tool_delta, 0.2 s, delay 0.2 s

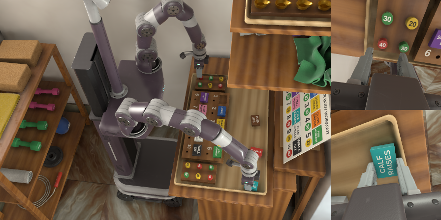R 212 1631 733, 7 100 -2, -29 0 -96, 39. L 27 1570 1363, -1 100 -1, -17 -1 -99, 47. Base. Camera 2443, -8 81 58, 99 10 0

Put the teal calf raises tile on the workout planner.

R499498472500500501490 L500500500 B500500500
